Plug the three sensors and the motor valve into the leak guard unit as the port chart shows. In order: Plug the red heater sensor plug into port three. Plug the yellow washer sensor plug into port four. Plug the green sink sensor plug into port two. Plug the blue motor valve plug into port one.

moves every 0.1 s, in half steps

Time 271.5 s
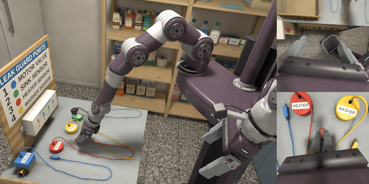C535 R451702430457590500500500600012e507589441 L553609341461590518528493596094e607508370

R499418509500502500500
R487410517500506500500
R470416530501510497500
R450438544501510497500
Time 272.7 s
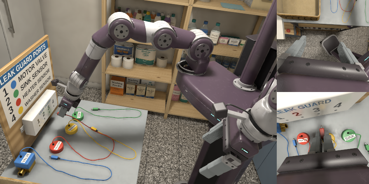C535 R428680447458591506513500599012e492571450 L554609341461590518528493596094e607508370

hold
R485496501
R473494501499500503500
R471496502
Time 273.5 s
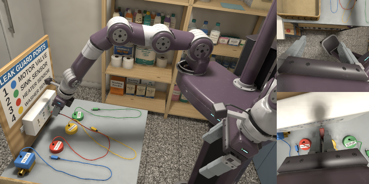C535 R420679447458591506513500599012e491575451 L553609341461590518528493596094e607508370

R487496500
R484496502
R479496501
R477498502
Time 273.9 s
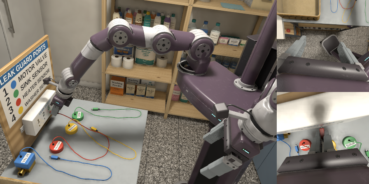C535 R419679447459591505513500599012e490577451 L554609341461590518528493596094e607508370

R475498502
hold
hold
hold
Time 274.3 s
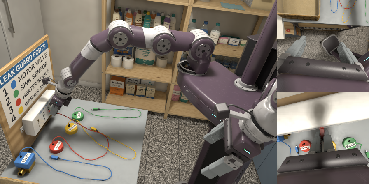C535 R418679448459591505513500599012e490578452 L554609341461590518528493596094e607508370

R489496500
R496496499
R500496500
R504496499
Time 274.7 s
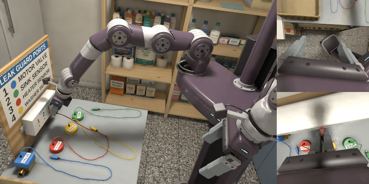C535 R418679448458590505513500599012e490577452 L553609341461590518528493596094e607508370

hold
hold
R504496499500500500520
hold
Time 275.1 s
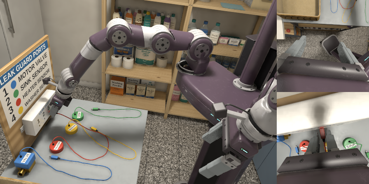C535 R418679447458590505513500599023e490577451 L553609341461590518528493596094e607508370

hold
hold
R505496502
R522482501
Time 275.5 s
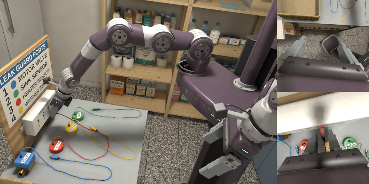C535 R419679448458590505513500599032e490576451 L553609341461590518528493596094e607508370

R540468498
R557472499501504502500
R570486500500508500500
R578496499499510498500
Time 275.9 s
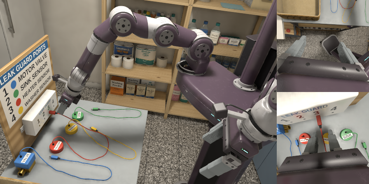C535 R428674447457590506515500599032e493565450 L554609341461590518528493596094e607508370

R591506504499516498500
R603516508499520498500
R612528509499524498500
R614538510501526497500
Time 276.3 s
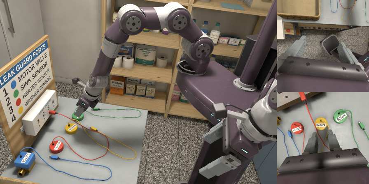C535 R451678448459590513531501595032e501562448 L554609341461590518528493596094e607508370

R603554508502526499500
R584570508502524499500e530558483 Le497500499
R558570507502520499500
R534554505500512500500
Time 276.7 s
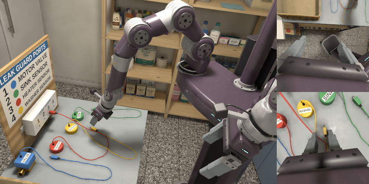C535 R466692450462590520546500589032e507572444 L553609341461590518528493596094e607508370

R518532502
R509512501500502500500
hold
hold
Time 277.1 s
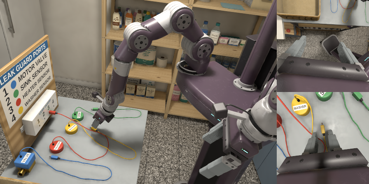C535 R467695450462590520547500588032e508576444 L553609341461590518528493596094e607508370

R495518504
R488538507
R486542507497500499500
R488534507
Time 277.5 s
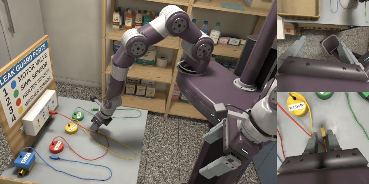C535 R465703451463591520547500588032e506583445 L553609341461590518528493596094e607508370

R494524506
R501516502
R502510499
R502506499
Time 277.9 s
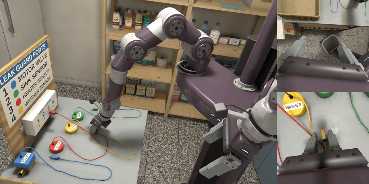C535 R464706451463591520547500588032e505587445 L554609341461590518528493596094e607508370

R503506501
R503506501
R504506501
hold
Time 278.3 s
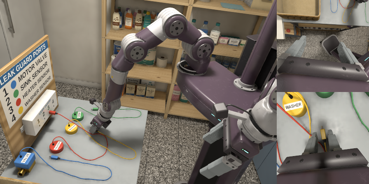C535 R464706451462591519547501588031e505588445 L554609341461590518528493596094e606508370

hold
R503500501501500497490
R503498501501500497468
R503498501
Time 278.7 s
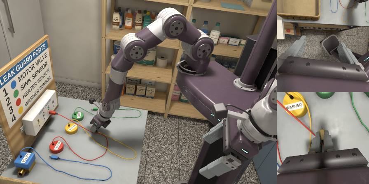C535 R464706451463591520547500588012e505587445 L553609341461590518528493596094e607508370

hold
hold
R507496502
R505476502
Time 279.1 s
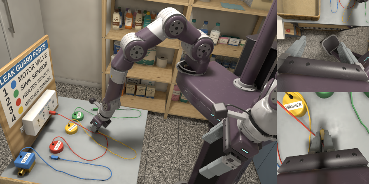C535 R464706451463591520547500588012e505587445 L553609341461590518528493596094e607508370

R503452501
R497424503500496500500
R487408505500492500500
R463408509500484500500
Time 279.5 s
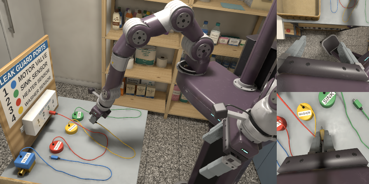C535 R462689452462591518543501590012e507573447 L554609341461590518528493596094e607508370

R437420514502478499500
R415448518501472497500
R402474518499472498500
R406488517500474500500
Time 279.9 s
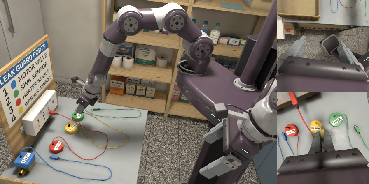C535 R444680455461591510525500597012e499565453 L553609341461590518528493596094e607508370

R414490516501478502500
R428492513501482504500
R444496510501488504500
R463496505499494503500
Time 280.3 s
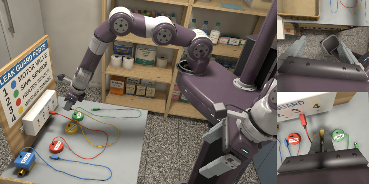C535 R431680458459591507513499599012e492567457 L553609341461590518528493596094e607508370

R484496502
R494496500500498500500
R500498500
hold
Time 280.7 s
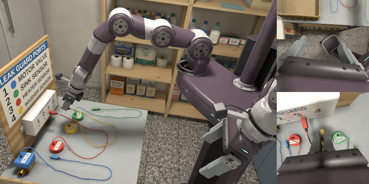C535 R429679458458591506512499599012e491569457 L553609341461590518528493596094e607508370

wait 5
R504498501
hold
hold
R487498500
R471496502499502503500
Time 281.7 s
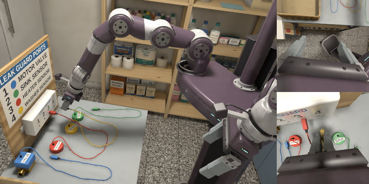C535 R428679458458591506512499599012e491569457 L554609341461590518528493596094e607508370

R467496503
R472496504
R478496504
R485498501
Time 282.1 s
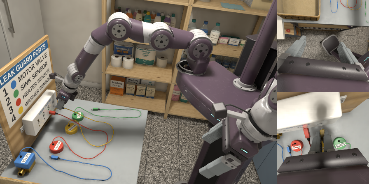C535 R421679459458591506513500599012e490573458 L553609341461590518528493596094e607508370

R487496500
R488496502500500500500
R484496502
R478496504
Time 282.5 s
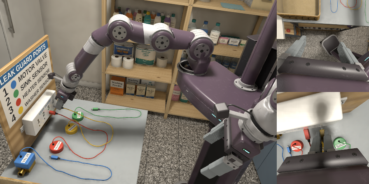C535 R421679459460591506513499599012e490575458 L554609341461590518528493596094e607508370

R474496503
R470496505
R468496505
hold
